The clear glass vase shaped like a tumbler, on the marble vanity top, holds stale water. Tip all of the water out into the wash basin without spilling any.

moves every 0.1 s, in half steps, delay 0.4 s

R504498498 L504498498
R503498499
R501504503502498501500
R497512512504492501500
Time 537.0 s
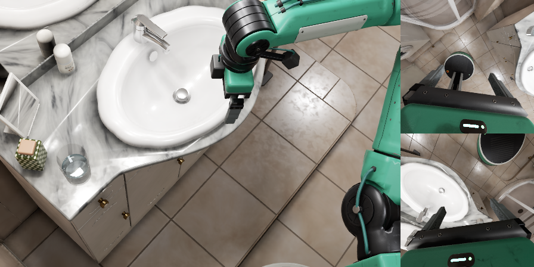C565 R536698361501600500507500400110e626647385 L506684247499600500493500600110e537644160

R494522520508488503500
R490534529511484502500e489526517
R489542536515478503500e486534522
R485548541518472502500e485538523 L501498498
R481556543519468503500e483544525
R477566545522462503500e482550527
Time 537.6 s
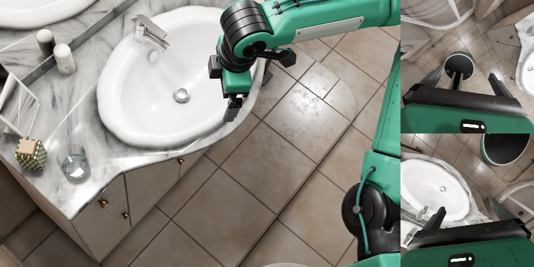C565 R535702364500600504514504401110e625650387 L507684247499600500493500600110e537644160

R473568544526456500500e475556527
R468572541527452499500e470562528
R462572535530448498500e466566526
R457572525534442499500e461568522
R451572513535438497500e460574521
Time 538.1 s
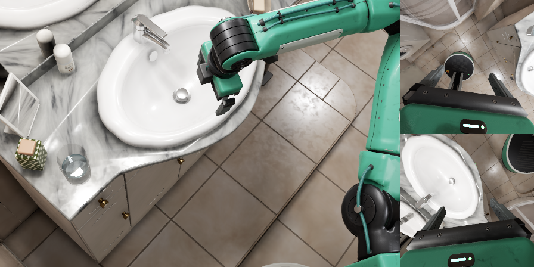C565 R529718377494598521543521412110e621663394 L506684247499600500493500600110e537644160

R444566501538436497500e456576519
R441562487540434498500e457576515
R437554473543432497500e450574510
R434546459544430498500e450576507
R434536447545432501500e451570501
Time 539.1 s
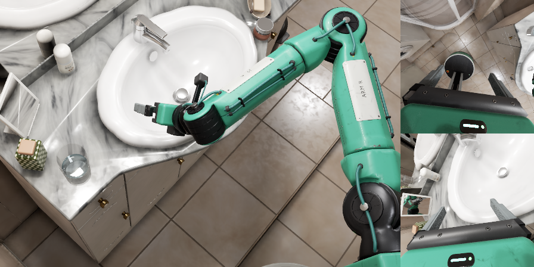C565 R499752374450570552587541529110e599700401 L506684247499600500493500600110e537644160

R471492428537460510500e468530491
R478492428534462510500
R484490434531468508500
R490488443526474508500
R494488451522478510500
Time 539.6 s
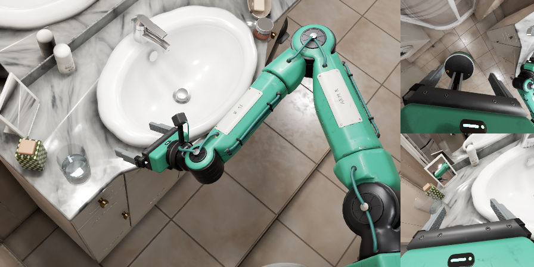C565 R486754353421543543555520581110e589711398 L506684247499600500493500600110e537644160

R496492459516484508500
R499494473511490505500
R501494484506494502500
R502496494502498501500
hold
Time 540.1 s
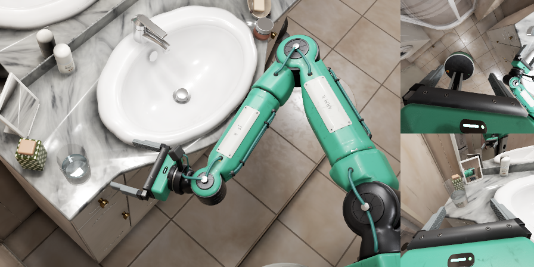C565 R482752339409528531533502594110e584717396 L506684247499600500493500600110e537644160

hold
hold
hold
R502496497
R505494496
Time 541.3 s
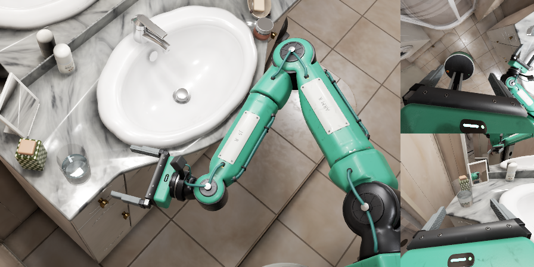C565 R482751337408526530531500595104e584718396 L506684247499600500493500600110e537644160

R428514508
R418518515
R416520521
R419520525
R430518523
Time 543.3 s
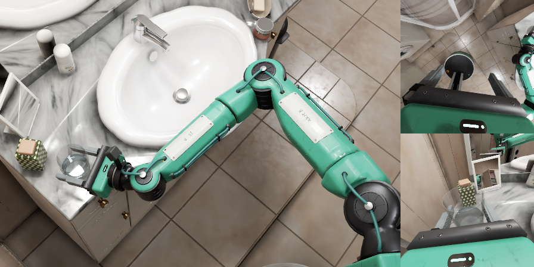C565 R448760344408526530531500595068e568728387 L506684247499600500493500600110e537644160

hold
hold
R504492498
R504482498
R504462498
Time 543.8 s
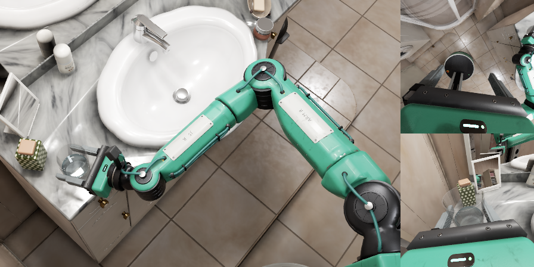C565 R448760344408526530531500595068e568728387 L506684247499600500493500600110e537644160

R503446499
R504436501501504503500
R508442503501508503500
R514458512500516500500
R521476523500522500500
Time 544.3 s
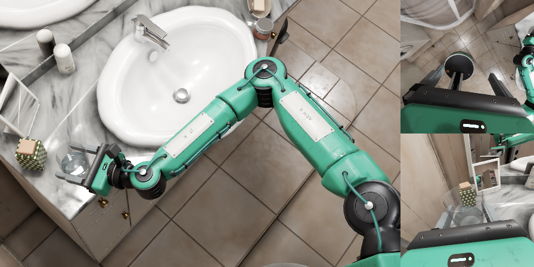C565 R448753344408526530531500595068e568726388 L506684247499600500493500600110e537644160

R532488538500530500500
R547494553500534500500
R560496566500536500500
R571498578500536500500e528480519
R577496587501536503500
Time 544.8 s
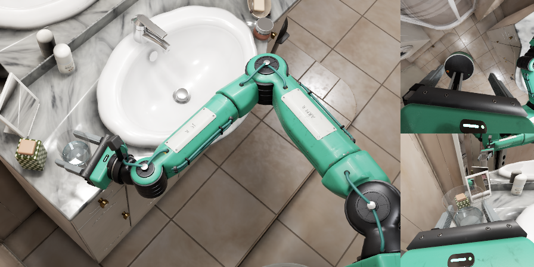C565 R452745350415526545547500588068e567724388 L506684247499600500493500600110e537644160

R580496589501536503500
R582498590500538500500
R583498588500538500500
R583496588500536500500
R583496588500536500500
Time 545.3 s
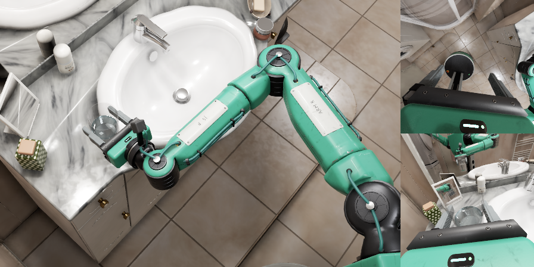C565 R470745371434526571573501568068e577719394 L506684247499600500493500600110e537644160

R583496588500538500500
R584496587500538500500
R582496583500538500500
R576498577500536500500
R565498562499534502500
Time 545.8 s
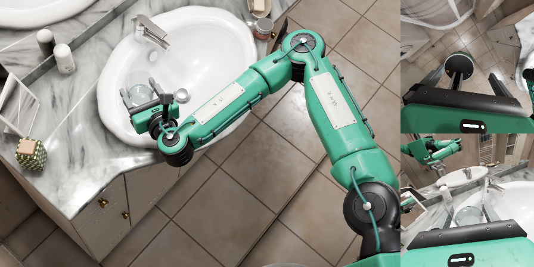C565 R492745396461526589592501540068e589710398 L506684247499600500493500600110e537644160

R553500550496530502500
R538512533490524508500
R526526519485516516500
R512538508480510523500
R504546501479504524500
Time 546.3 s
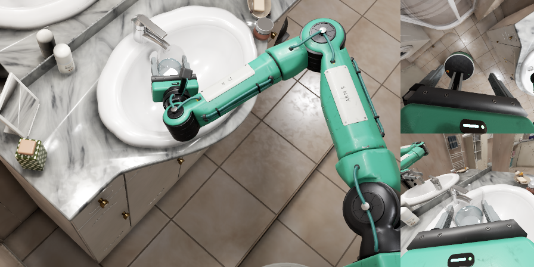C565 R510745415491527596600502509068e596703400 L506684247499600500493500600110e537644160

R501552496478500526500
R501552496478500526500
R499546494479500524500
R499536494480500523500
R502522494486500517500
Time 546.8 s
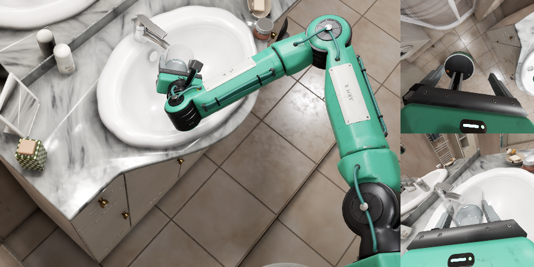C565 R513757418492543590597522498068e599701401 L506684247499600500493500600110e537644160

R501508496493498510500
hold
R501496498499500502500
hold
hold
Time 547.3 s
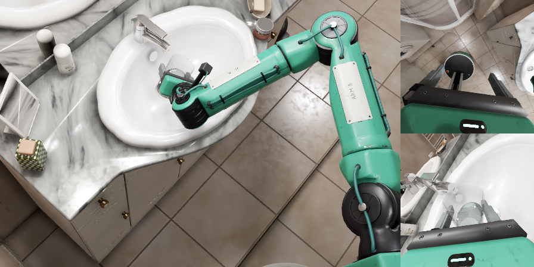C565 R512767417483553583592539494068e602698401 L506684247499600500493500600110e537644160

R502496497496500502500
R502498497493502507500
R502502494487504513500
R502508494482504517500
R503514495478506519500
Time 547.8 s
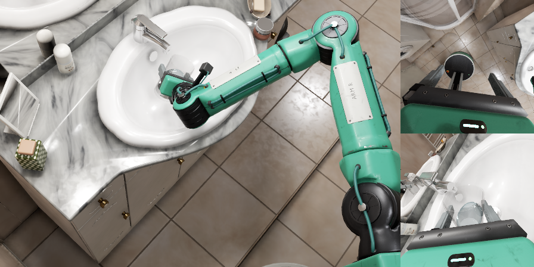C565 R512767417482555582591540493068e602698401 L506684247499600500493500600110e537644160

R505518496474506521500
R505520496473506523500
R505522496471508522500
R505524496473506518500
R506522499476506515500
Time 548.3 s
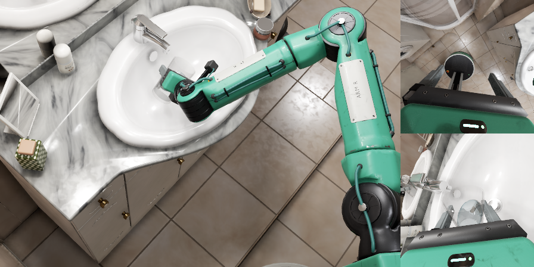C565 R512771416477565572584551481068e605693401 L506684247499600500493500600110e537644160

R507518500481504511500
R506512499486504507500
R504506498490502508500
R502502497492500509500
R502500497492500509500
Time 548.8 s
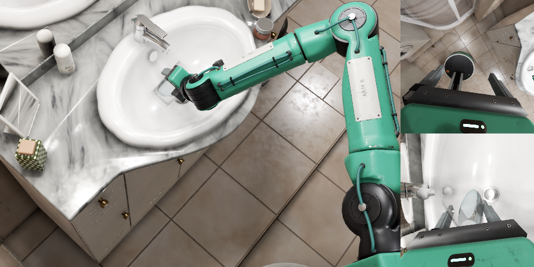C565 R513779417469577556573557463068e609689401 L506684247499600500493500600110e537644160

R502498497493500507500
R504498498
R504498498498500503500
R502496497497500505500
R502496497497500505500
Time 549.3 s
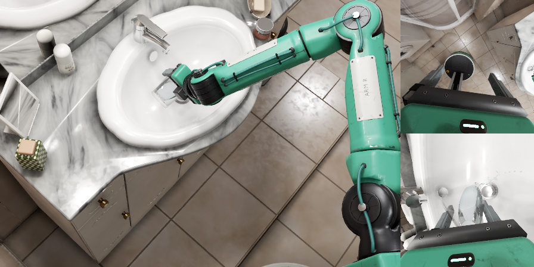C565 R513781416464579551569559458068e611687400 L506684247499600500493500600110e537644160

R504496498498500503500
R501496498498500503500
R501498498497500505500
R502498497497500505500
R502496497498500503500
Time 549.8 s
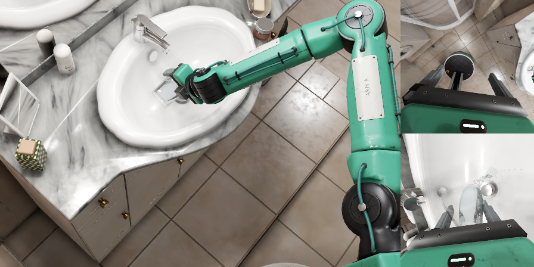C565 R514781416462579549567560456068e612686400 L506684247499600500493500600110e537644160

R502496497498500503500
R503498499497500505500
R503498499497500505500e504506501
R502498497497500505500
hold
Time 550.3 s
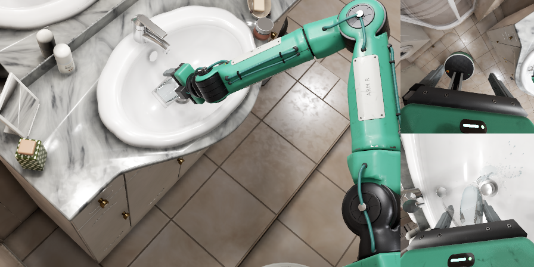C565 R513782416460579547566561455068e613686400 L506684247499600500493500600110e537644160

R504496498496500502500
R501496498495500504500
R501498498497500505500
R503498499497500505500
hold
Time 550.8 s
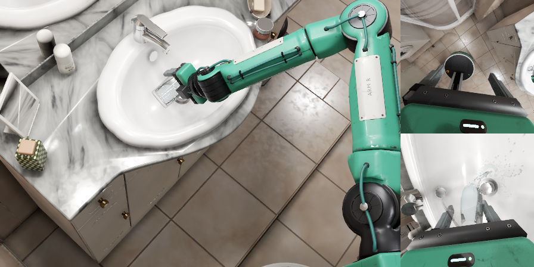C565 R514782416457579544563561453068e614686400 L506684247499600500493500600110e537644160

R504496498498500503500
R504498498497500505500
R504498498497500505500
R501498498497500505500
R501498498497500505500
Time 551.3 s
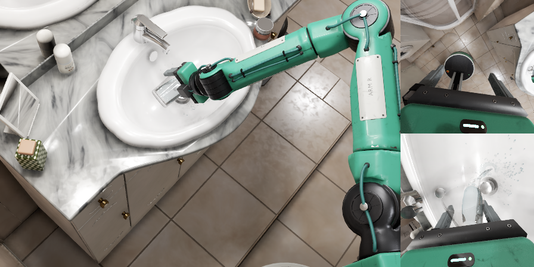C565 R514783416454578542562562451068e615685400 L506684247499600500493500600110e537644160

R504498498497500505500
R504498498497500505500
R502498497497500505500
R501496498497500505500
R501496498497500505500
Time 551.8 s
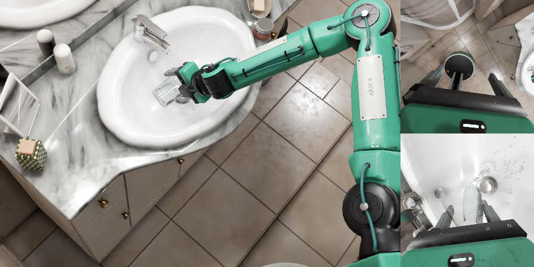C565 R514784416451578539559563449068e616684400 L506684247499600500493500600110e537644160

R504496498495500504500
R504496498495500504500
R504496498496500507500
R504496498496500507500
R503494499496500507500
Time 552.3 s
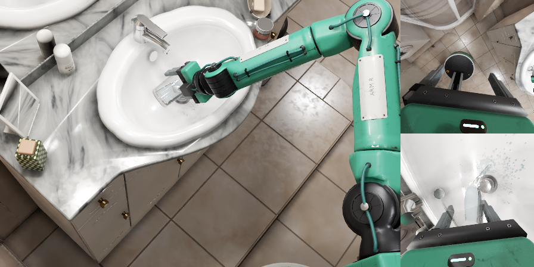C565 R514784416448577537556563447068e616684400 L506684247499600500493500600110e537644160

R503494499496500507500
R504494498496500507500
R504492498493500507500
R504490498491500511500
R503486499491500511500
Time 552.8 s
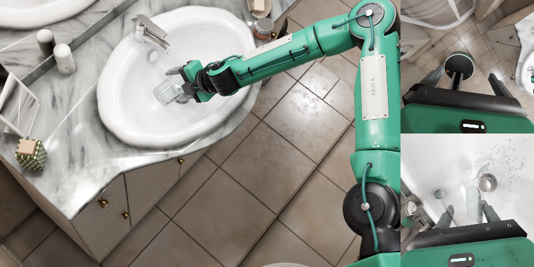C565 R514784417443575533552564444068e618683400 L506684247499600500493500600110e537644160

R504482501491500513500
R507478500488500514500
R507472500487500516500
R508468498487500516500
R508464498487500516500
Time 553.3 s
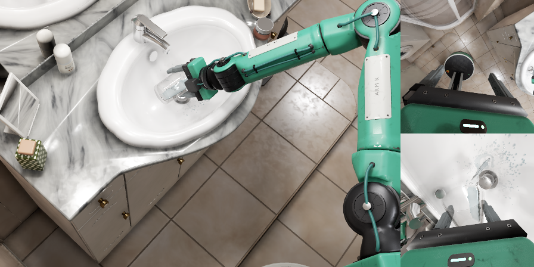C565 R514782417437573528547564439068e622682399 L506684247499600500493500600110e537644160

R506466499487500516500
R506470499488500514500
R506476499492500512500
R504482501494500508500
hold
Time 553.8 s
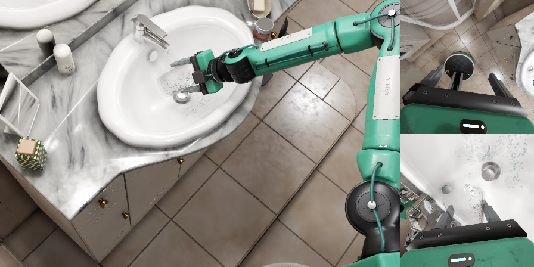C565 R516773417427565519537562431068e630681398 L506684247499600500493500600110e537644160

hold
R502496497
hold
hold
hold
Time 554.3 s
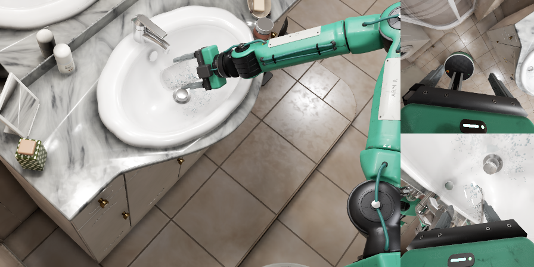C565 R516771418424562517534561428068e633682397 L506684247499600500493500600110e537644160

hold
R502496497503498499500
R504494498506498499500
R507492497513494499500
R509488494521490497500
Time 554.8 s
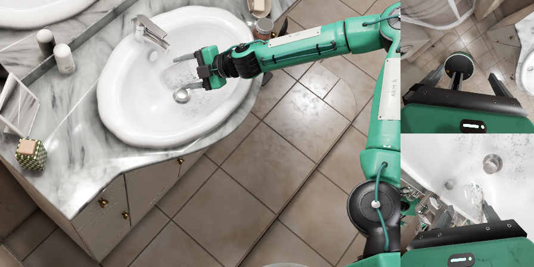C565 R516771417424562517534561429068e634682397 L506684247499600500493500600110e537644160

R510482492528486497500
R509476494534484496500
R507470497535484494500
R504464498535484494500
R504460498534484496500
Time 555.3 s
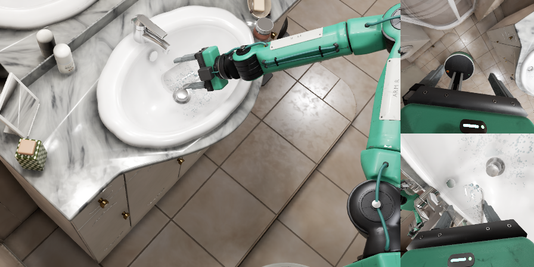C565 R517768417424561521542572444068e636682396 L506684247499600500493500600110e537644160

R503456499534484496500
R499454497534484496500
R494454491534484496500
R485456483534484496500
R475460472535484494500
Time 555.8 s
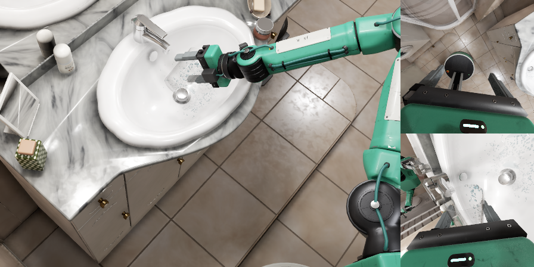C565 R518760417423557528551582474068e638677394 L506684247499600500493500600110e537644160

R463466459535482494500
R452470446534482496500
R440476434534484496500
R431482426534484496500
R428488424534484496500e430546523
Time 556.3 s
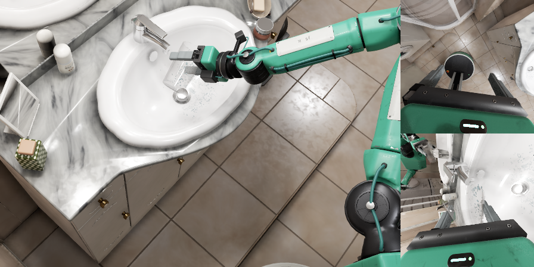C565 R512749411421551533557581510068e635671394 L506684247499600500493500600110e537644160

R427490418534484496500e425562522
R424492416534484496500e424576521
R425494417534482496500
R425492417534482496500
R425494417535484494500
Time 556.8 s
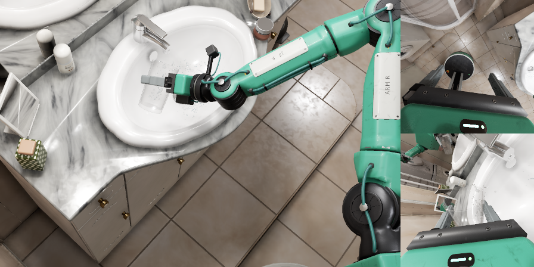C565 R493746392418544537557570544068e617679399 L506684247499600500493500600110e537644160

R425494417534484496500
R424494416534482496500
R427492418534482496500
R430492420534482496500
R438494428535482497500
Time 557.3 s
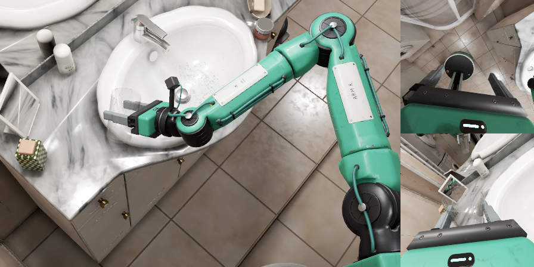C565 R472745369414537536551548572068e595705400 L506684247499600500493500600110e537644160

R447494439535484497500
R460494452534484496500
R471496464529486495500
R484504477522488495500
R493516486514492497500
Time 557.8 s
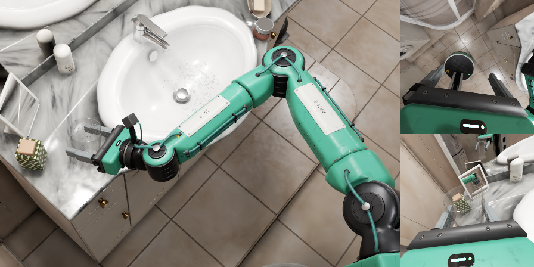C565 R453745350410529533539519590068e574725391 L506684247499600500493500600110e537644160

R498530492507496500500
R502544497
R503546499
R503542499
R502530497
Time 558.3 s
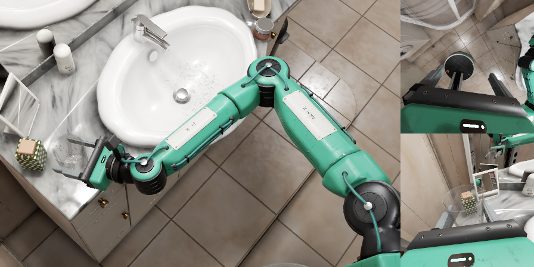C565 R448750344408526530531500595068e569728388 L506684247499600500493500600110e537644160

R502518497
R503510499
hold
R503500499
R503500499501500498500
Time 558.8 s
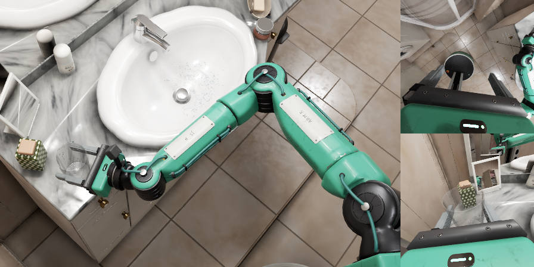C565 R447759344408526530531501595068e569732387 L506684247499600500493500600110e537644160

hold
hold
R501496498
hold
hold
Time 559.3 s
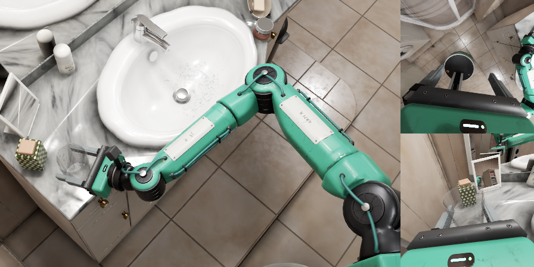C565 R448760344408526530531500595068e569732387 L506684247499600500493500600110e537644160

hold
R503498499500500500540
R503498499500500500540
R503498499500500500540
hold
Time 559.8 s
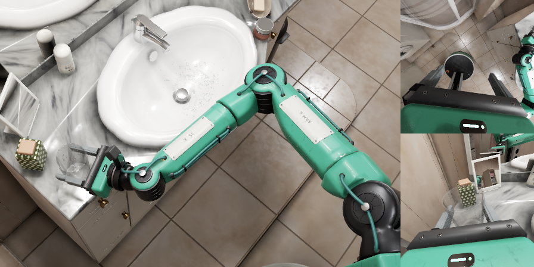C565 R447760344408527530531500595068e569732386 L506684247499600500493500600110e537644160

R502496497
R508496496
R513496494
R530492491502500501500
R550484483
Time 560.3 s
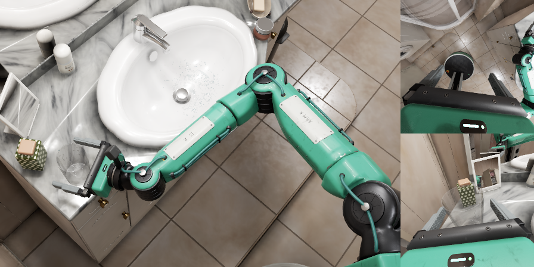C565 R447760344408527530531500595110e569732387 L506684247499600500493500600110e537644160

R570476474
R581470472
R586464471
R586458471
R578458472
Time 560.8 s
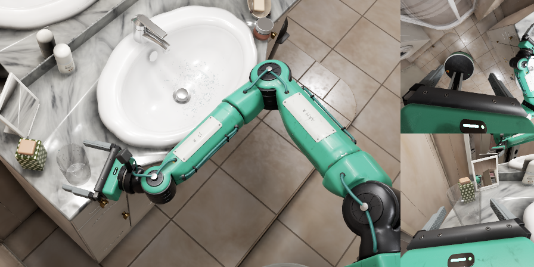C565 R460756340408526530531500595110e574730389 L506684247499600500493500600110e537644160

R566462476
R544472484
R524484492
R509492497
hold
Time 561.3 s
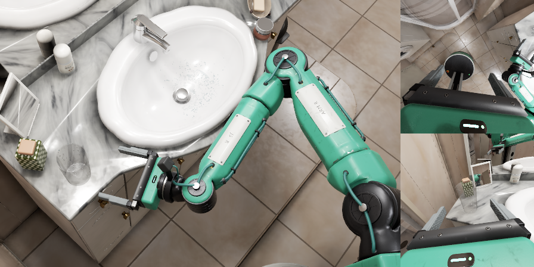C565 R479747334408526530531500595110e581723394 L506684247499600500493500600110e537644160

R502496497
hold
hold
hold
hold
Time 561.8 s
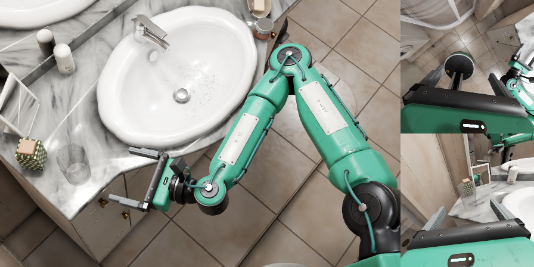C565 R482745333408526530531500595110e582722395 L506684247499600500493500600110e537644160

hold
hold
hold
hold
hold
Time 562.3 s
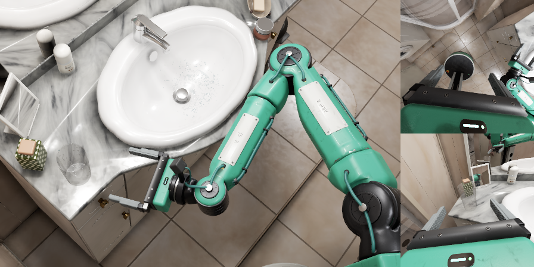C565 R482745333408526530531500595110e582722395 L506684247499600500493500600110e537644160

hold
hold
hold
hold
hold
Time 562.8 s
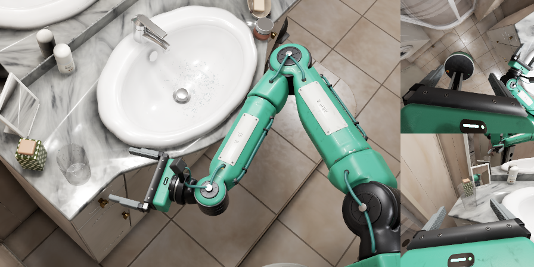C565 R482745333408526530531500595110e582722395 L506684247499600500493500600110e537644160

hold
hold
hold
hold
hold
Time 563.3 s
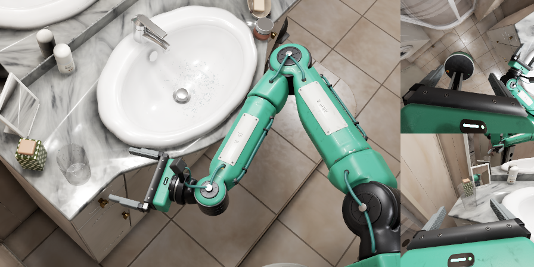C565 R482745333408526530531500595110e582722395 L506684247499600500493500600110e537644160

done
